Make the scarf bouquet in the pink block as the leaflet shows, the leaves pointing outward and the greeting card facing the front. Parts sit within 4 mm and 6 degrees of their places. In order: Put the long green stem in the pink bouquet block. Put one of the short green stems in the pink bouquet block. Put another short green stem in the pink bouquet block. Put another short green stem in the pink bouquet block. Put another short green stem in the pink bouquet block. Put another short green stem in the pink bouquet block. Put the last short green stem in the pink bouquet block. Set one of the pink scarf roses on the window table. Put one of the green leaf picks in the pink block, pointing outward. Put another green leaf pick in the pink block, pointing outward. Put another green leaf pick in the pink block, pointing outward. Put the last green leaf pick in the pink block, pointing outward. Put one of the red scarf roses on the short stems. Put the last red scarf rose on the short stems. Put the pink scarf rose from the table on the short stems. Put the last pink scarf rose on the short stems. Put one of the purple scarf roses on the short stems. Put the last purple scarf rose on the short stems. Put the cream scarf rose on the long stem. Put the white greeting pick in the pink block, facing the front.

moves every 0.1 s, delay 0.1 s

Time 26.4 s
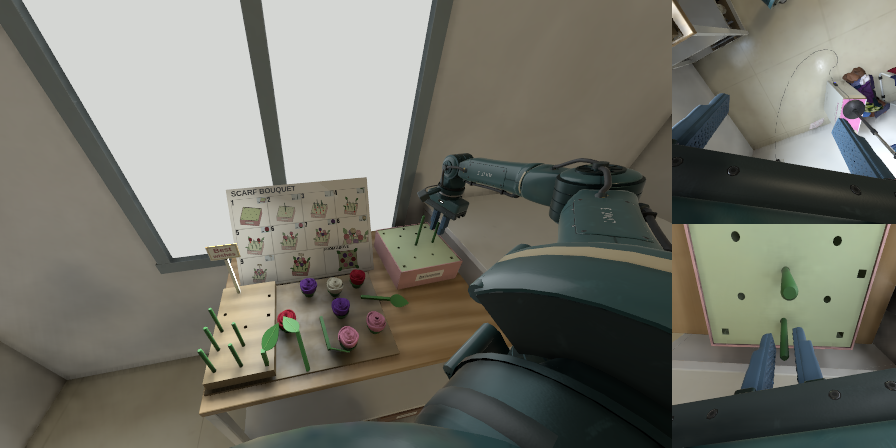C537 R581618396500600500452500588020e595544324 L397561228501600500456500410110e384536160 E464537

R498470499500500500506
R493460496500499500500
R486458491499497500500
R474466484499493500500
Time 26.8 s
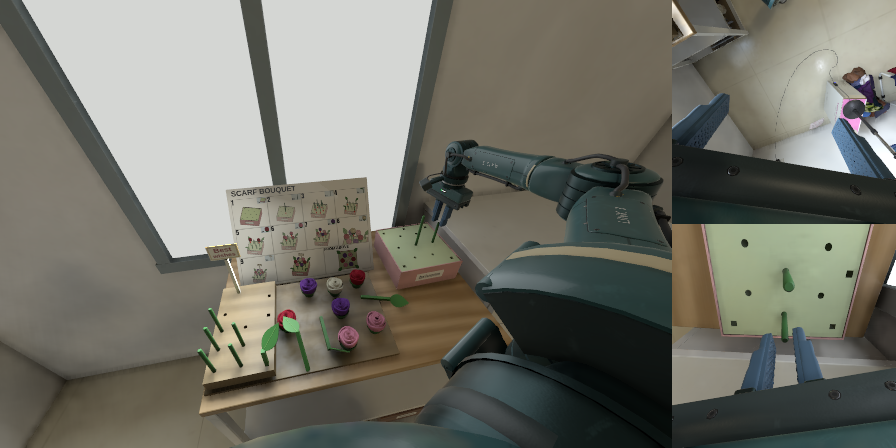C537 R579604395500600500451500587020e598541322 L397561228501600500456500410110e384536160 E464537

R463477478500489500500
R457486475500486500500
R455494474499485500500
R453500473499484500500
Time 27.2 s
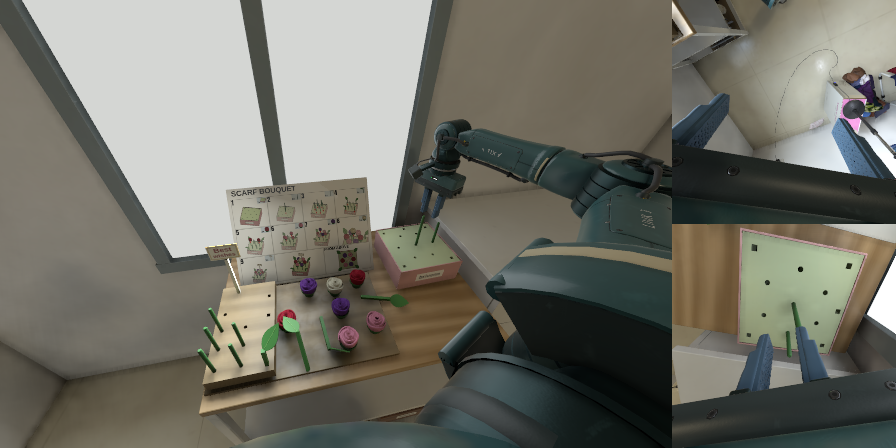C537 R562594385500600501436500577026e600541320 L397561228501600500456500410110e384536160 E464537

R453503472500483500500
R453505472500483500500
R454505473499483501500e489497510 Le500500501
R454505473499483501500
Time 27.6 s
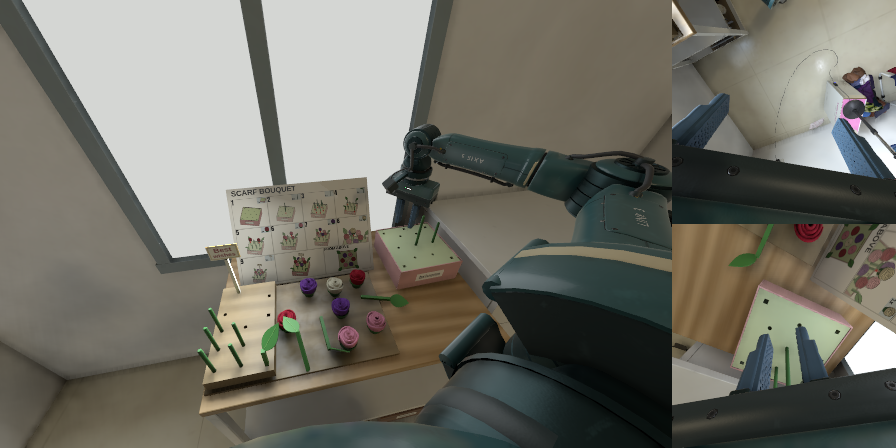C537 R542596373501600501419500558026e597540323 L397561228501600500456500410110e384536160 E464537

R454504473499483500500
R455505473499483500500
R455505473500483501500
R454505473500483501500
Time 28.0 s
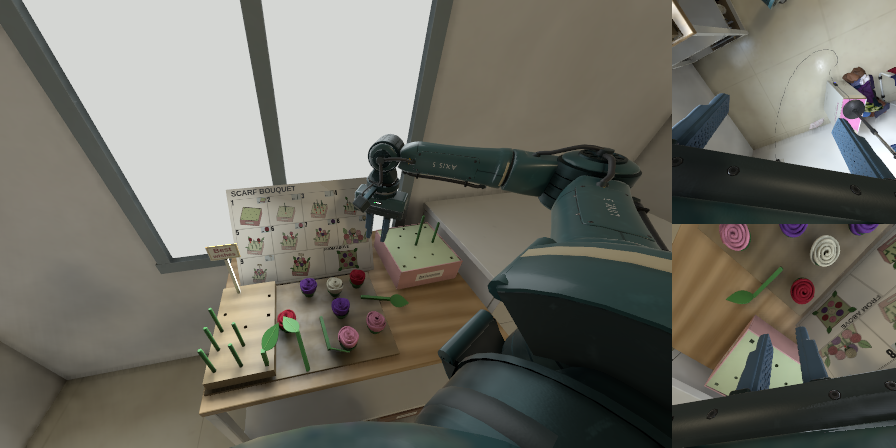C537 R522598361500600500406500535026e588540330 L397561228501600500456500410110e384536160 E464537

R454505473500483500500e468497518
R454505473500483500500
R454504473500483500500
R455505473499483500500
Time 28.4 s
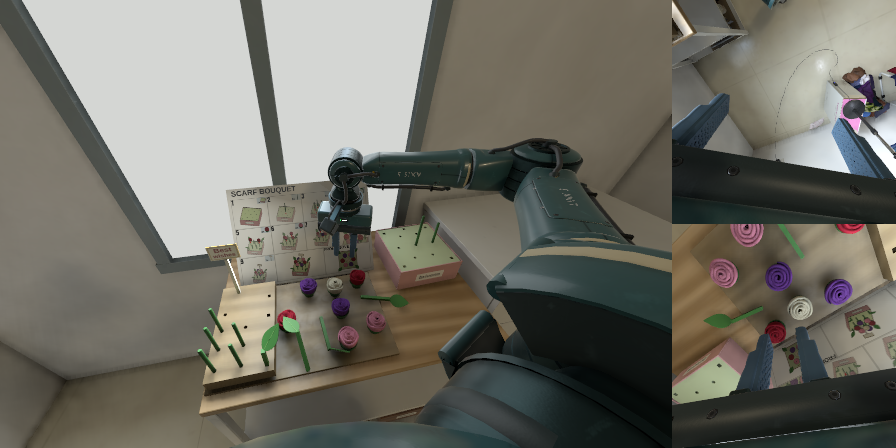C537 R501600349500600500400500509026e573540338 L397561228501600500456500410110e384537160 E464537

R455505473499484501500
R454505473500484501500e456499510
R454504473500483500500
R454504473500483500500
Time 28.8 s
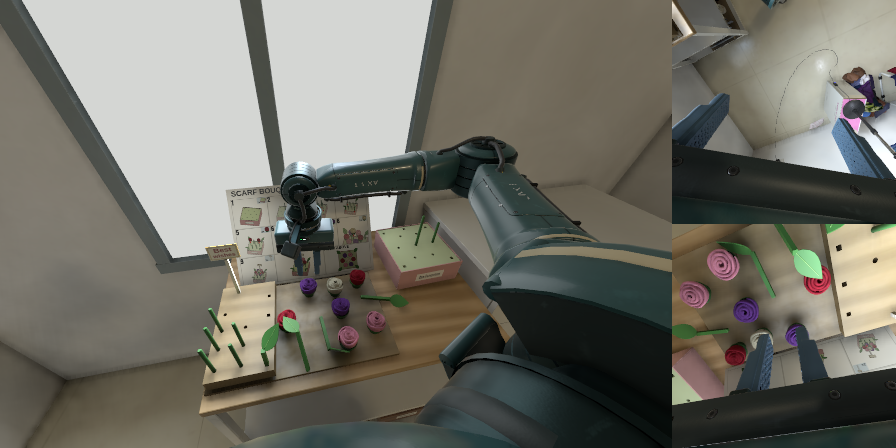C537 R481602337500600500401500484026e553539343 L397561228501600500456500410110e384536160 E464537

R455505473500484501500
R455506473500486501500
R456507474500488500500
R460509476500492500500
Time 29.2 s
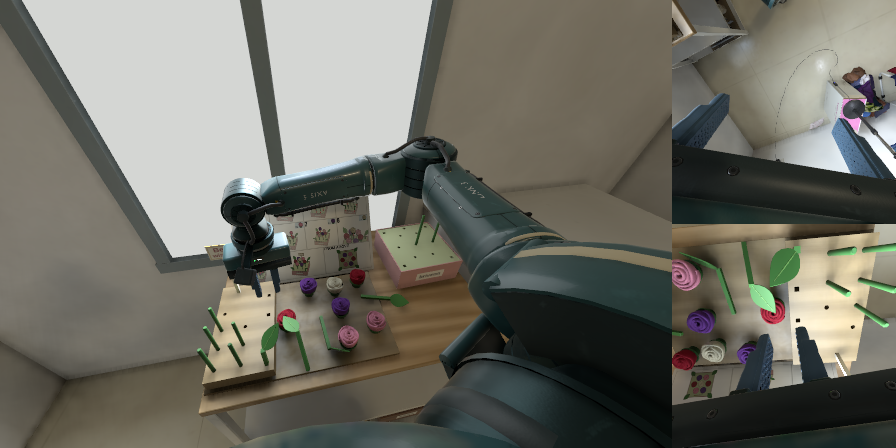C537 R461604325500600500408500461026e531542342 L397560228501600500456500410110e384536161 E464537

R466511480500496501500
R478514487
R489516493
R496510497
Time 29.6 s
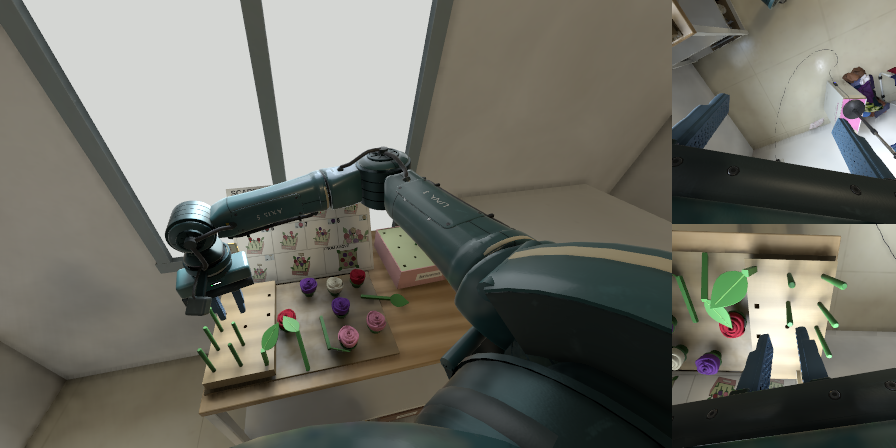C537 R448611317500600500410500456026e519545339 L397560228501600500456500410110e384536161 E464537

R499503500
hold
hold
R501507500500499500500
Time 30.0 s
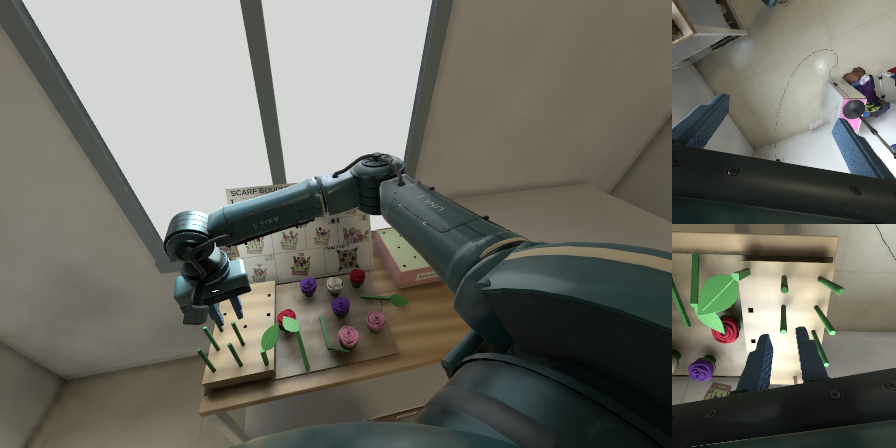C537 R448611317500600500410500456026e519546339 L397560228501600500456500410110e384536161 E464537

R501515500
R500519500
R500520500
R500517500
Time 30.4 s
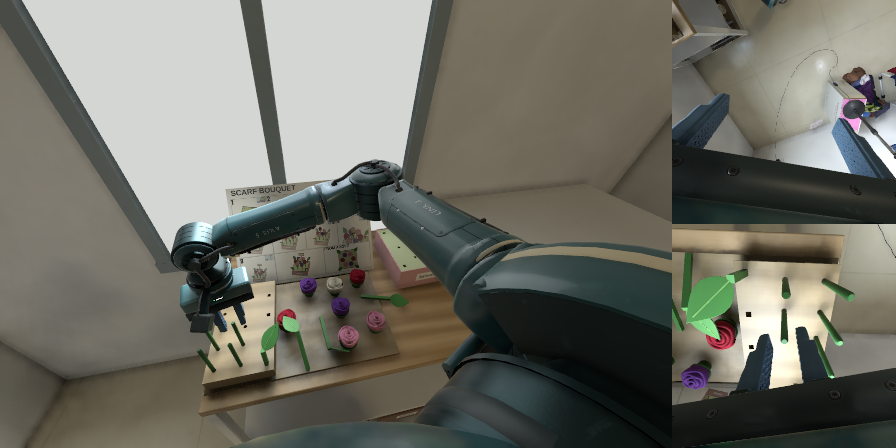C537 R448619317500600500410500455026e519550338 L397560228501600500456500410110e384536160 E464537

R500513501
R501507500
hold
R500500500
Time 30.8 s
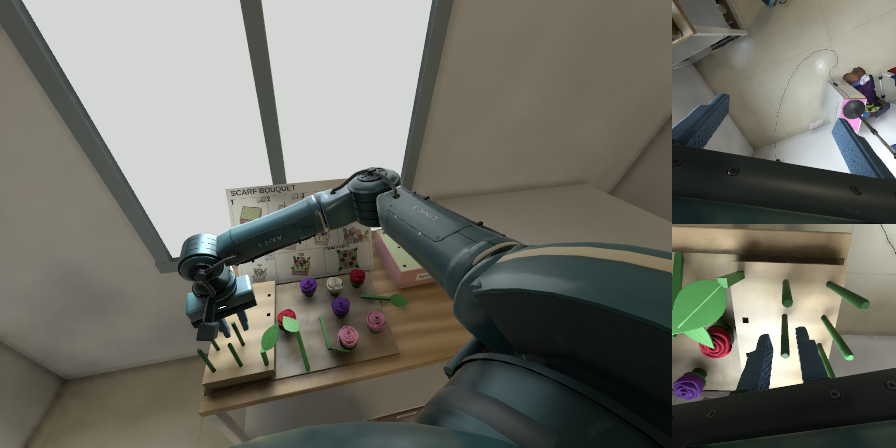C537 R448623317500600500410500455026e519551338 L397560228501600500456500410110e384536160 E464537

R500500500500499500474
hold
hold
hold
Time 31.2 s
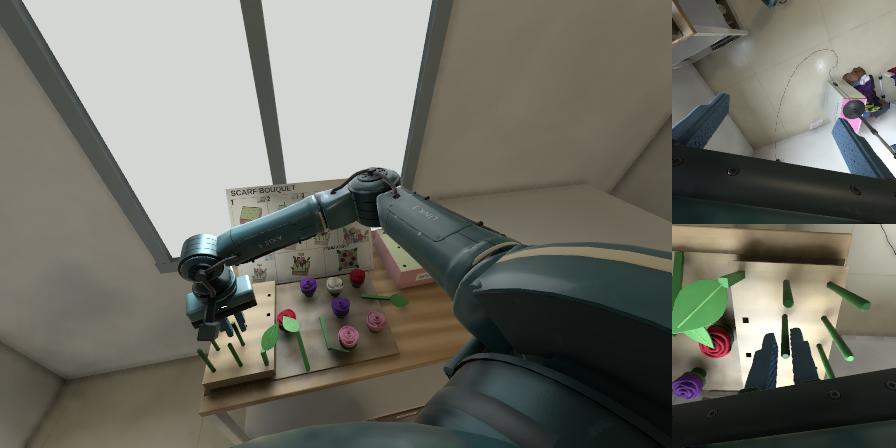C537 R448623317500600500411500455008e519551338 L397560228501600500456500410110e384536160 E464537

hold
hold
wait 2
R500485501
R501470501
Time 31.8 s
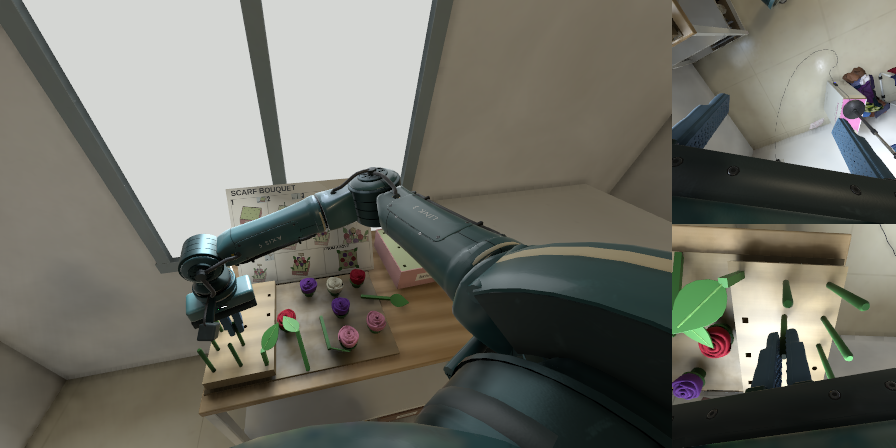C537 R448620317500600500411500455007e519550338 L397561228501600500456500410110e384536160 E464537

R506462505500501500500
R514461510500503500500e517475507
R526469519500506500500e530480509
R536480526500509499500
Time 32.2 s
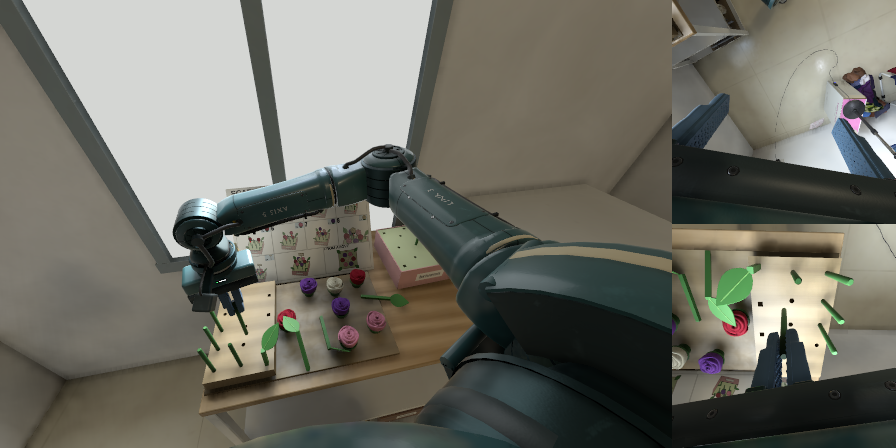C537 R454605322500600500409500459007e527541341 L397561228501600500456500410110e384536160 E464537

R540489530500512499500
R541493531500515500500
R541495530500517500500
R542496530500518499500
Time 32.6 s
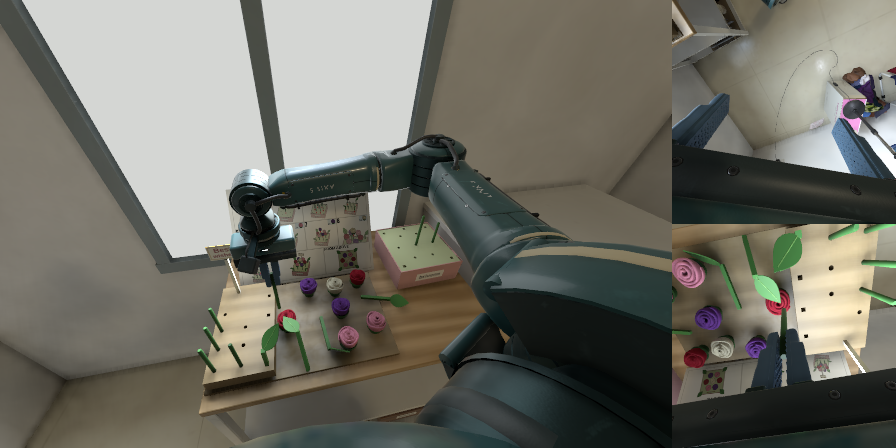C537 R472601335500600500402500480007e547540343 L397561228501600500456500410110e384536160 E464537

R542497531500518499500
R542498531500517500500
R542499531500517500500e539496491
R542499531500517500500
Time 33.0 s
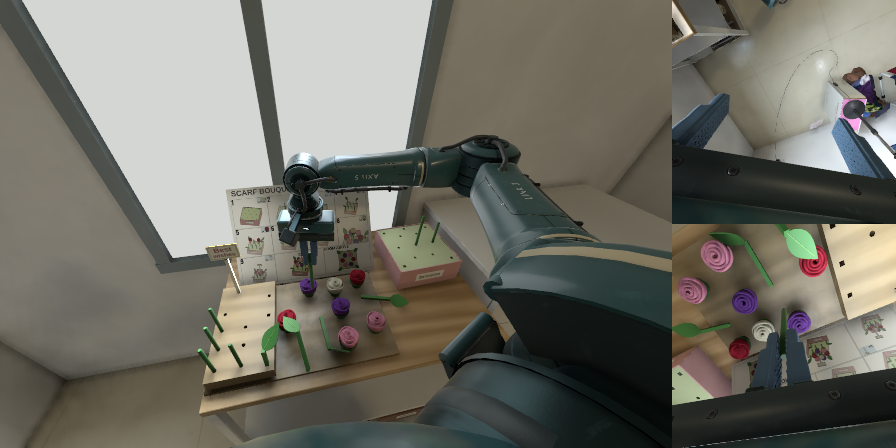C537 R491600349500600500400500507007e566539340 L397561228501600500456500410110e384536160 E464537

R541498531500517500500
R542498531500518499500
R542498531500518499500
R542498531500517500500
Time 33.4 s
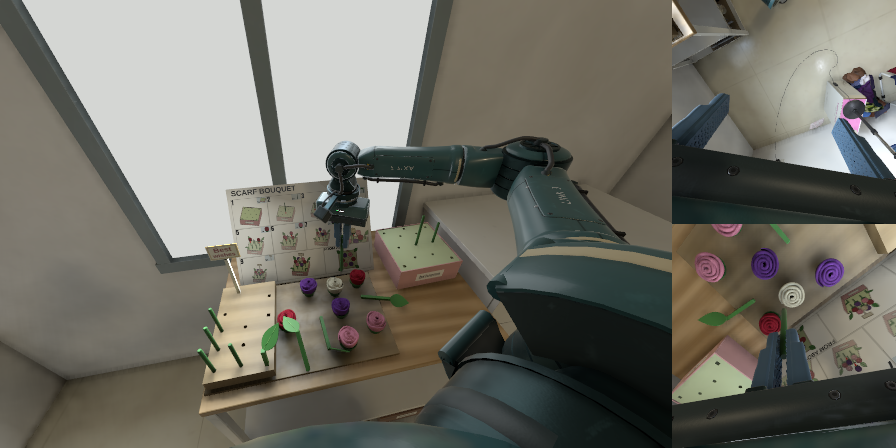C537 R510599363500600499406500534007e580540335 L397561228501600500456500410110e384536160 E464537

R542498530500517500500
R542498530501517500500
R542498531501517499500
R542498531500517499500
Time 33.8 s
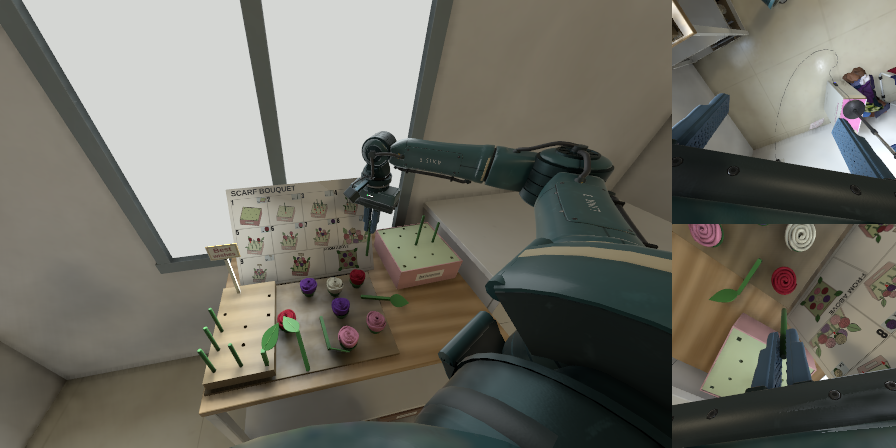C537 R528598376500600500418500557007e588540330 L397561228501600500456500410110e384536160 E464537

R542498531500518500500
R542498531500518500500
R541499530501517500500e501498499
R541499531501516499500e498497501
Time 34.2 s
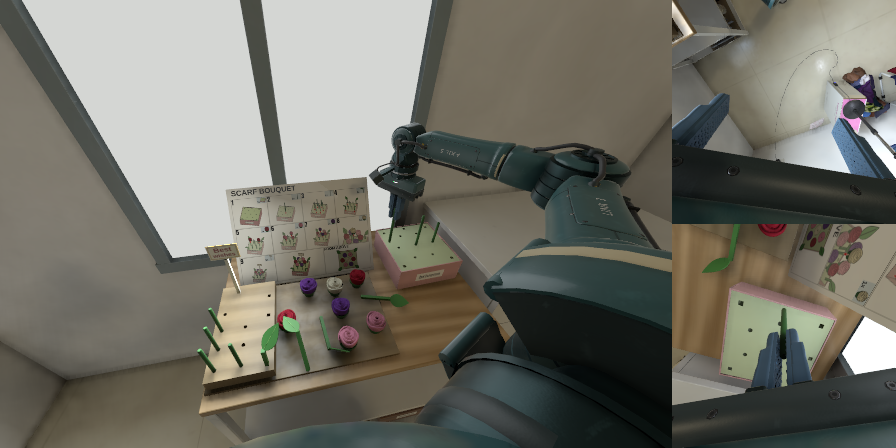C537 R547598390500600499436500577007e590540328 L397561228501600500456500410110e384537160 E464537

R542499531501514499500e495499503
R541501530500512500500e490499506
R536503527500508500500
R531505523501504499500
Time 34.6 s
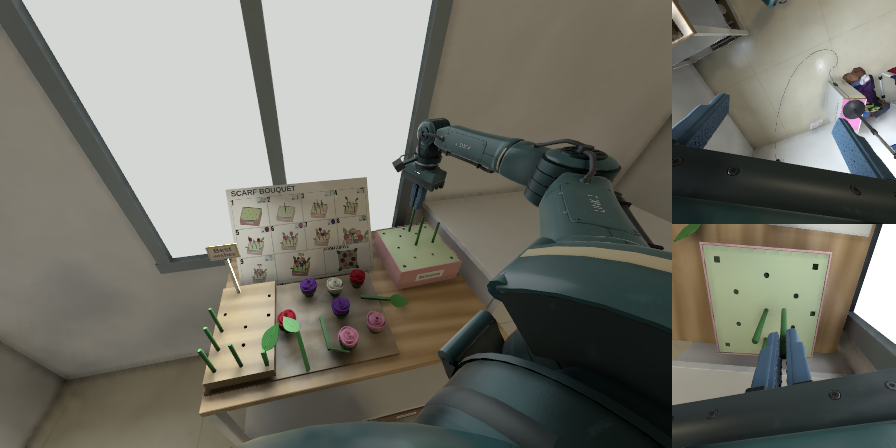C537 R565598403500600499452501588007e586540331 L397561228501600500456500410110e384536160 E464537

R519511515
R508515508
R502511503
hold
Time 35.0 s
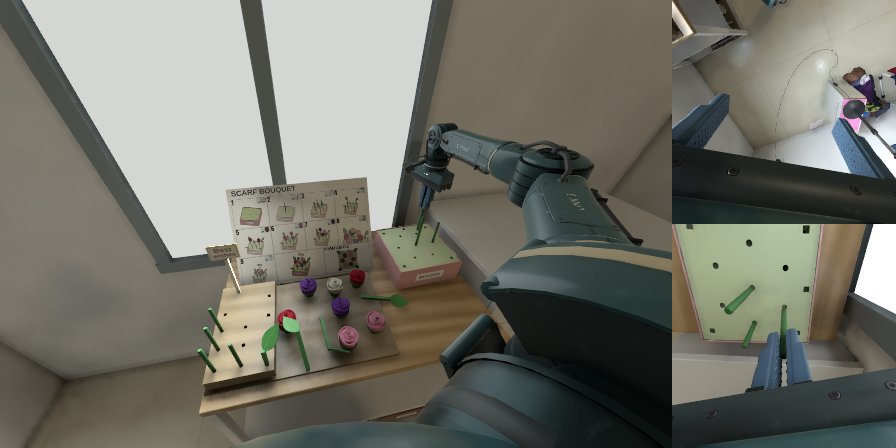C537 R571603407500600500453500588007e583542333 L397561228501600500456500410110e384536160 E464537

hold
R500500500
R500501500
R500504500
R500507501
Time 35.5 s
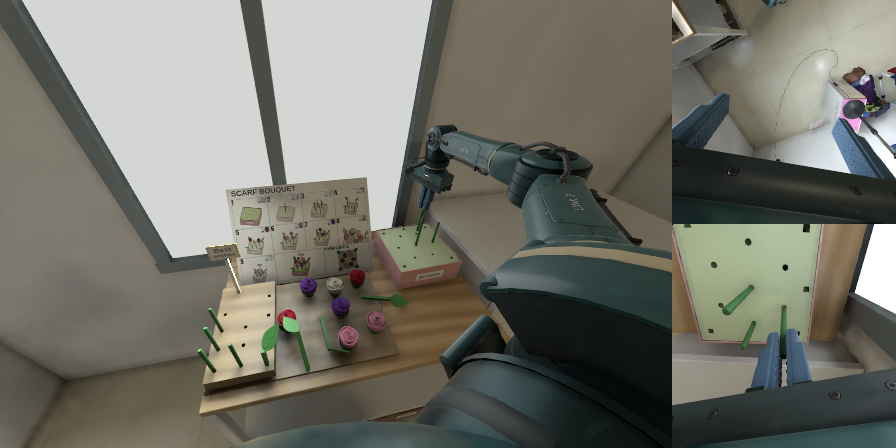C537 R571603407500600500452500588007e583542333 L397561228501600500456500410110e384536160 E464537

R500509501
R500510500
R500514500
R500518500
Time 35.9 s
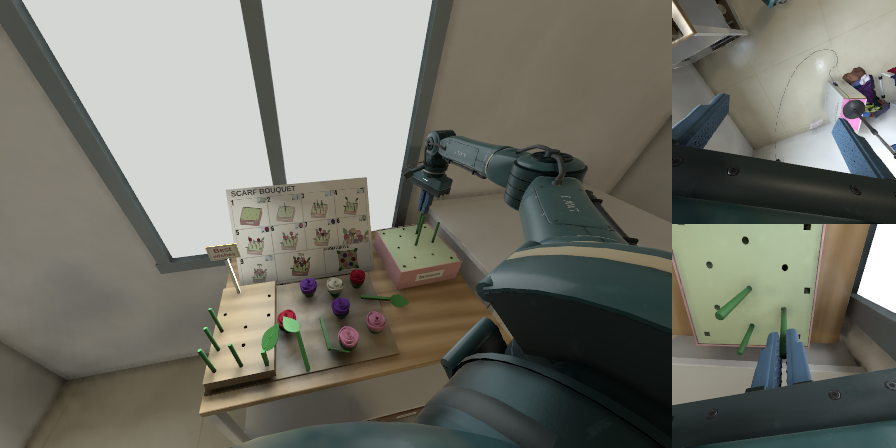C537 R571608407500600500453500588007e582544334 L397561228501600500456500410110e384536160 E464537

R500520500
R500519500
R500515500
R500510500
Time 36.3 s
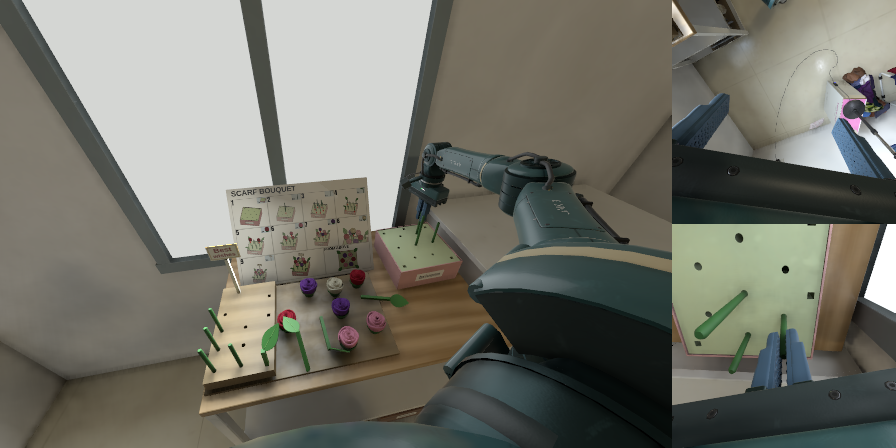C537 R571616407500600500452500588007e581547334 L397561228501600500456500410110e384536160 E464537

hold
R500502500
hold
hold
R500502500500500500513
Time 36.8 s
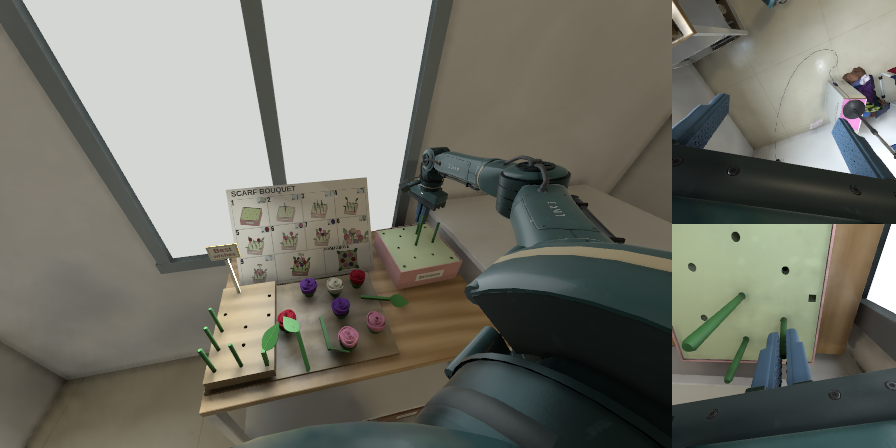C537 R571617407500600500452500588007e580547334 L397561228501600500456500410110e384537160 E464537

hold
hold
hold
hold
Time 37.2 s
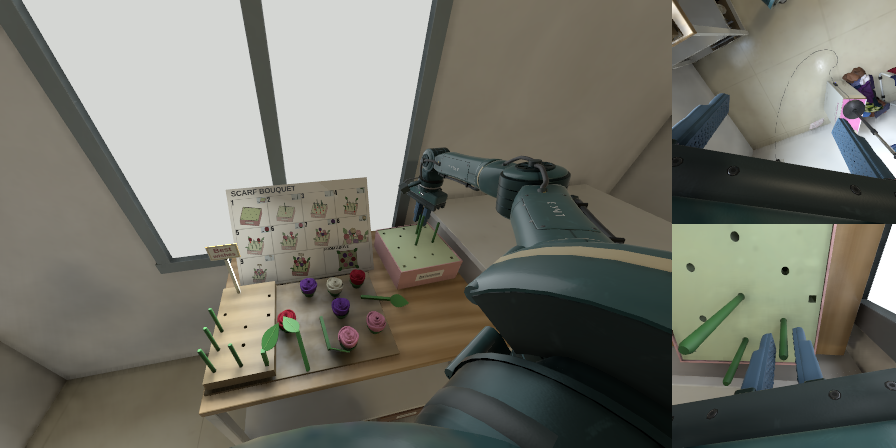C537 R571618407500600500452500588020e580547334 L397561228501600500456500410110e384536160 E464537

hold
hold
hold
R501500500
hold
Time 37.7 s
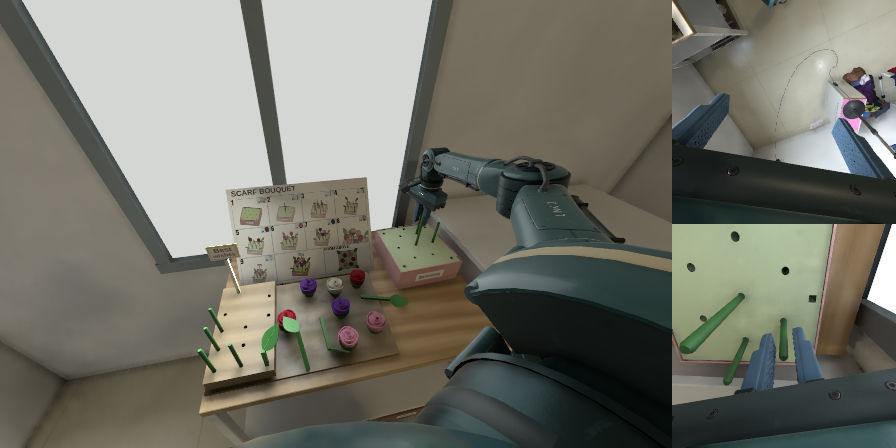C537 R571618407500600500452500588020e580547334 L397561228501600500456500410110e384536160 E464537

hold
hold
R500485500
R499470499500500500506
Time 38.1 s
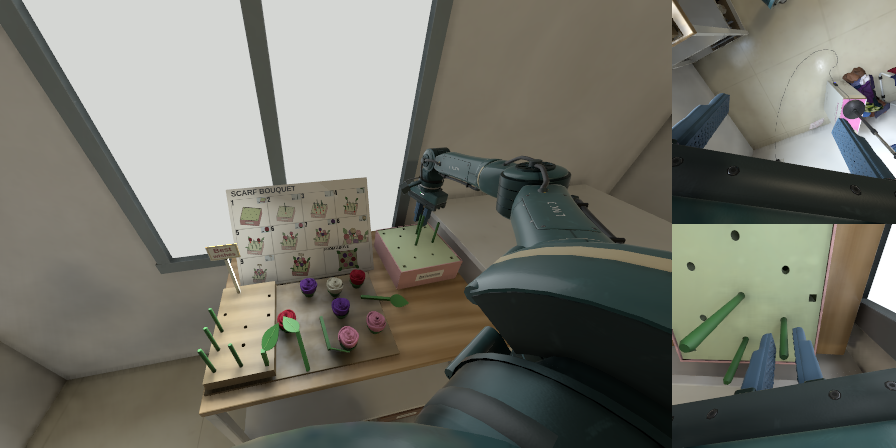C537 R571615407501600500452500588020e581546334 L397561228501600500456500410110e384536160 E464537

R494460495500499501500
R488458489500496500500
R477465480500492500500
R467476473499489500500
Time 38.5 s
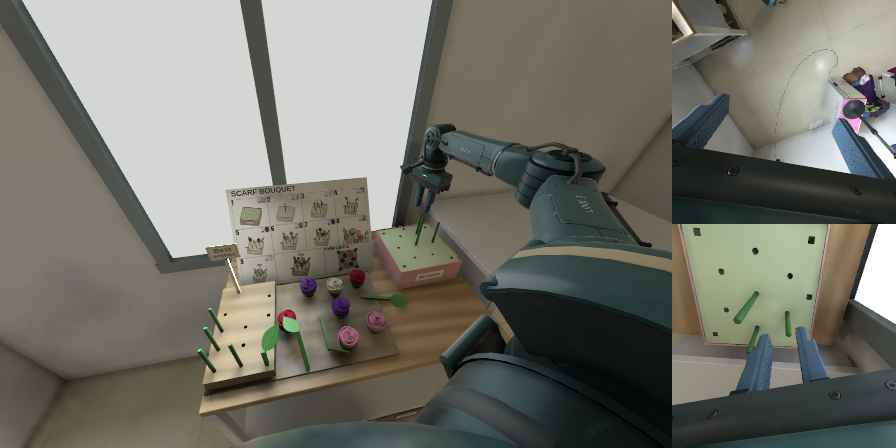C537 R565598402500600501447500585026e588541330 L397561228501600500456500410110e384536160 E464537

R462486469499485500500
R461494468499482500500
R462499468499482500500
R462503468499482501500
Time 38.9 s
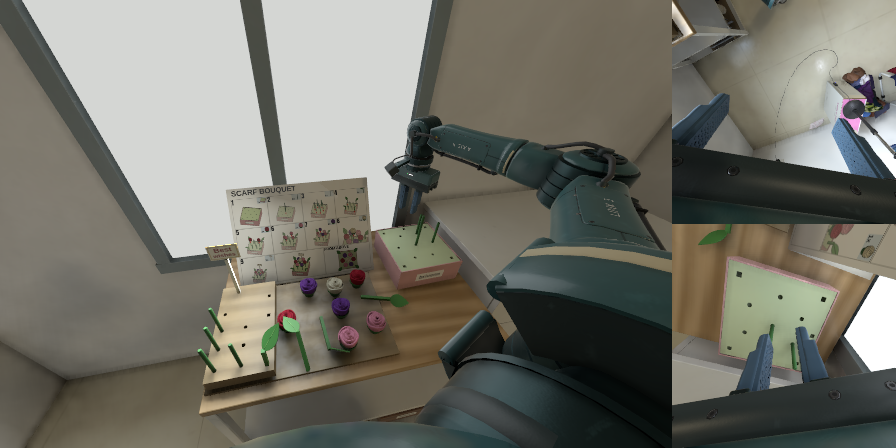C537 R549594388501600500428500569026e592540327 L397561228501600500456500410110e384536160 E464537

R461505468499482501500e500498499
R461505468500482500500e496497502
R461505468500481500500
R462505468499482501500
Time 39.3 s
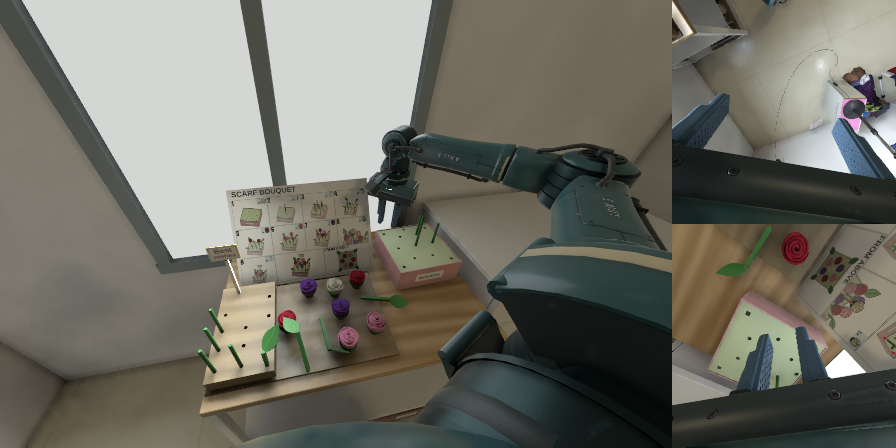C537 R532597374501600501411500546026e591540328 L397562228501600500456500410110e384537160 E464537

R462504469499482501500
R462504469499482500500
R462505468499482500500
R462505468500482500500e479497512 Le500501500
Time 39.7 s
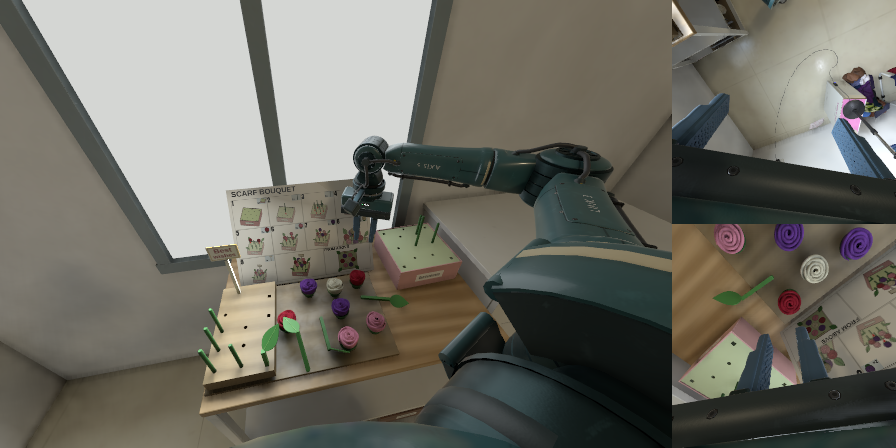C537 R515599360500600500402500520026e585541332 L397561228501600500456500410110e384537160 E464537

R462504468500482500500
R462504468500482500500
R462505469499482501500
R462504469499482501500
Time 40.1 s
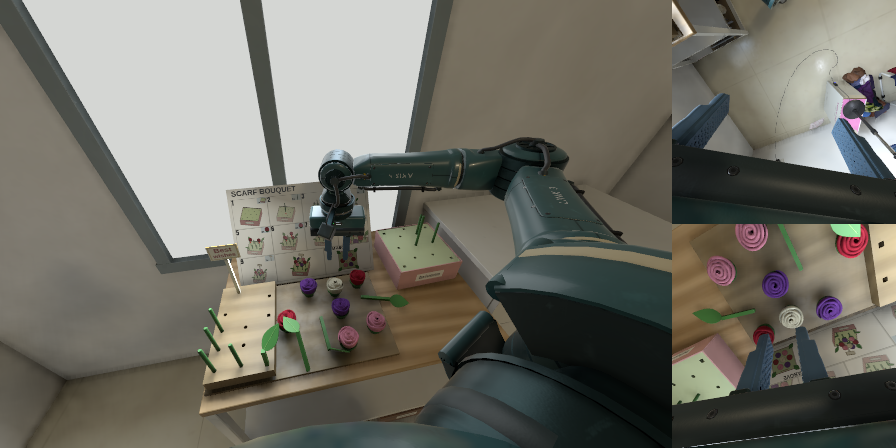C537 R498600346500600500400500492026e573540338 L397561228501600500456500410110e384537160 E464537

R462504468500482500500
R462504468500482500500e461500510
R462504469500482500500e460499508
R463504469500482500500e459499505
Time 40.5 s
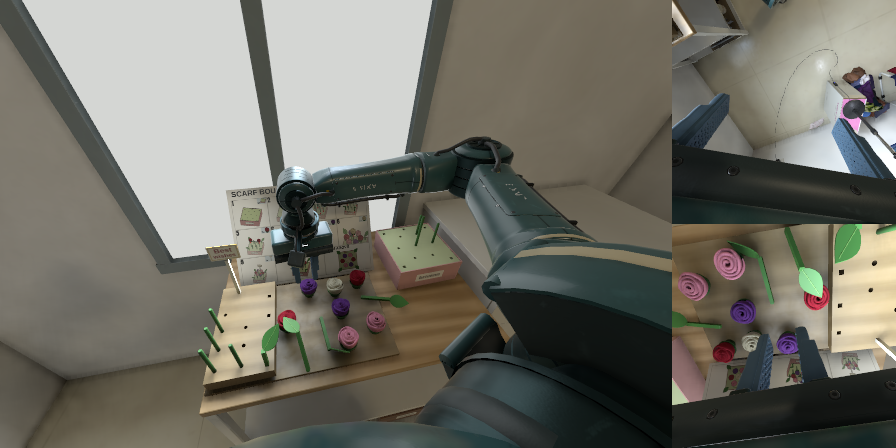C537 R481603332501600500406501465026e555541342 L397562228501600500456500410110e384537160 E464537

R462505468500482500500
R461505468500482501500
R461506467500484501500
R462507468499487500500
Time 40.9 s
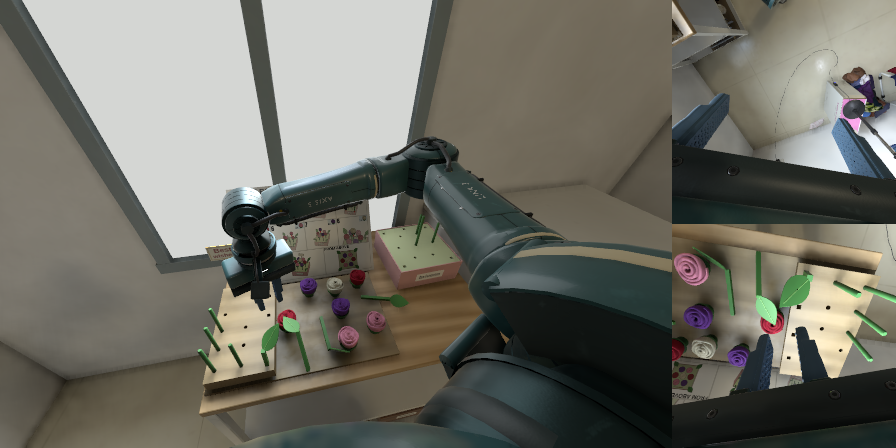C537 R464604317500600500419500441026e534542342 L397561228501600500456500410110e384536160 E464537

R465508470499491500500
R470510474500496501500
R480514484
R490516492
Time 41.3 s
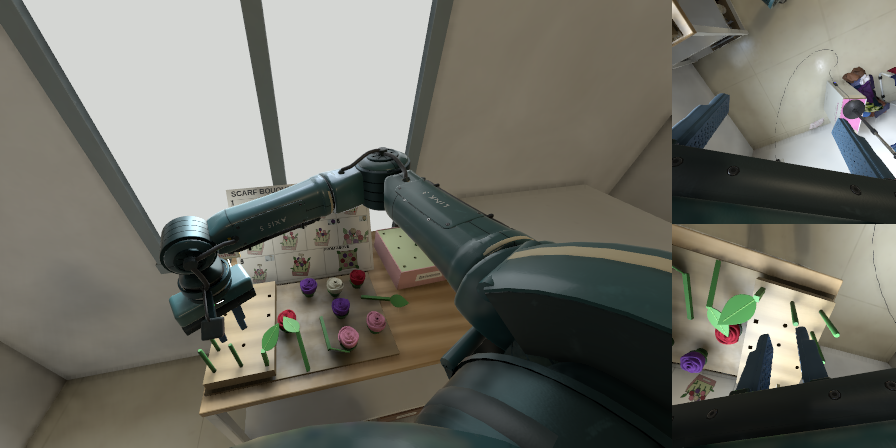C537 R451609307500600500424500434026e519545339 L397561228501600500456500410110e384537160 E464537

R496510497
R499503500500499500500
hold
R501500500500500500500
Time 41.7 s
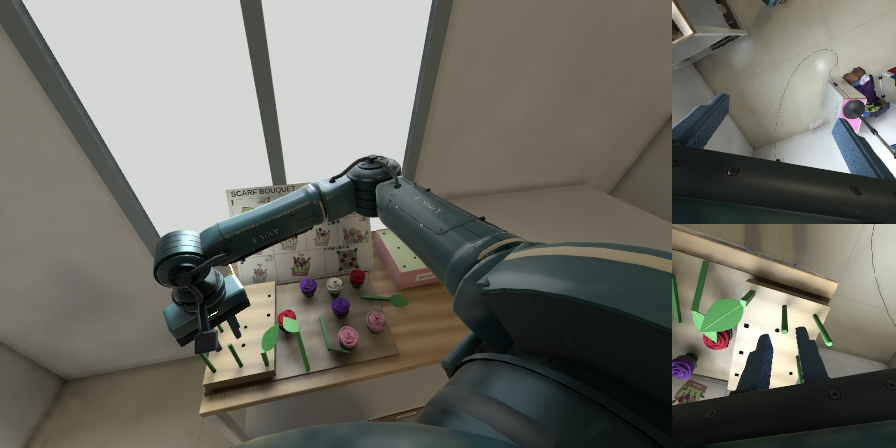C537 R450612306500600500425500434026e517546338 L397561228501600500456500410110e384537160 E464537

hold
R500501500
R499508500
R499515500
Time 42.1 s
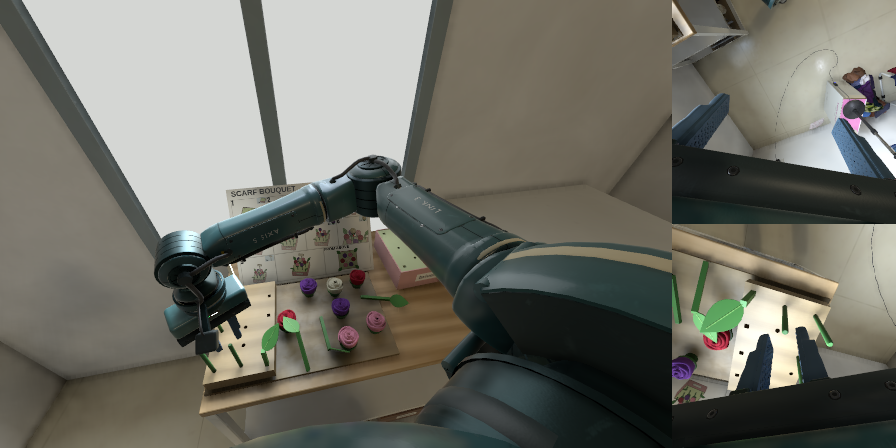C537 R450613306500600500425500434026e517547338 L397561228501600500456500410110e384537160 E464537

R500519500
R500520500
R500517500
R499513500
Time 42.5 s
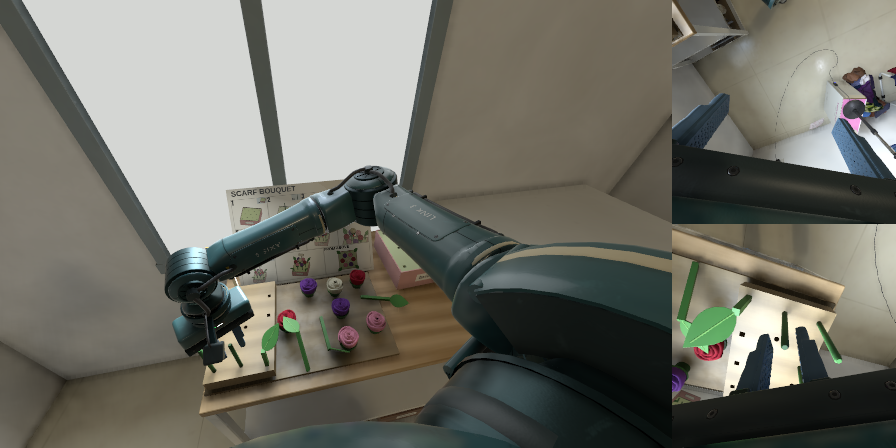C537 R450621306500600500425500434026e517551337 L397561228501600500456500410110e384537160 E464537

R500507500
hold
hold
R500500500500500500474
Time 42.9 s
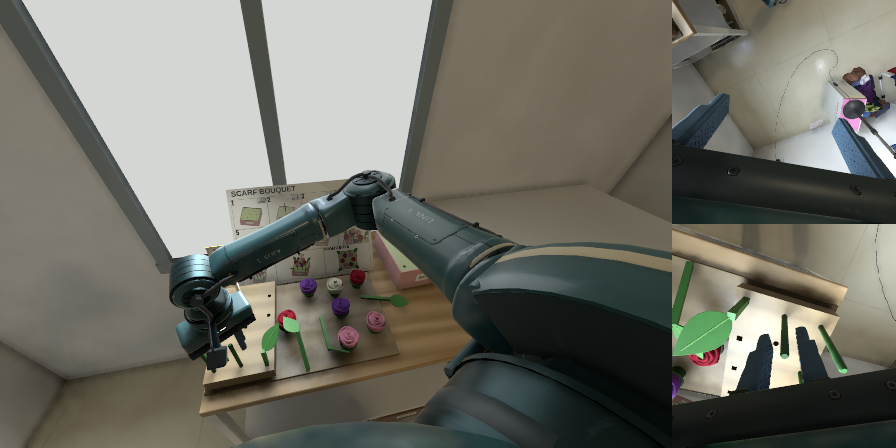C537 R450623306500600500425500434026e517552337 L397561228501600500456500410110e384537160 E464537

hold
hold
hold
hold
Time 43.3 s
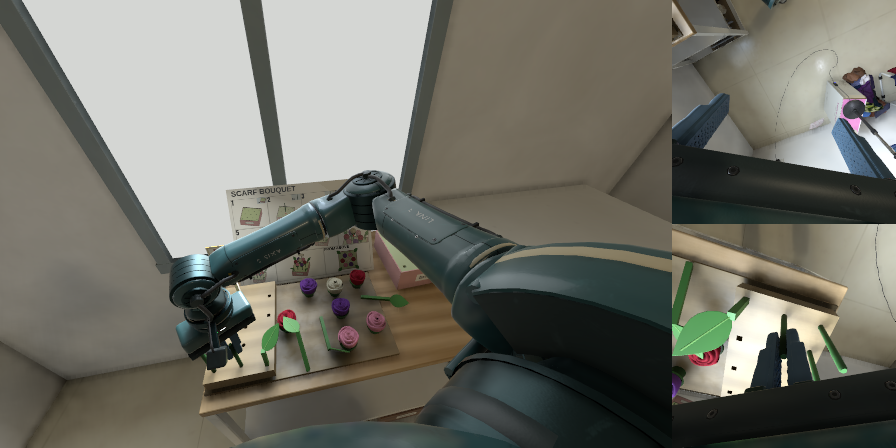C537 R450623306500600500425500434007e517552337 L397561228501600500456500410110e384537160 E464537

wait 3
R500485500
R500469500
R502457501500501500500
R505452503500502500500e508472505
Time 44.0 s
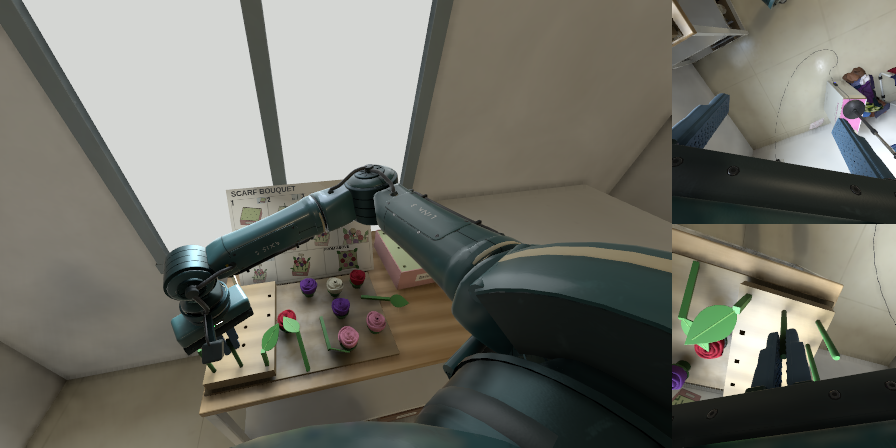C537 R450614306500600500425500434007e518546338 L397561228501600500456500410110e384537160 E464537

R513452508500505500500
R522455513500509500500
R532465519500513500500
R539476523499516499500
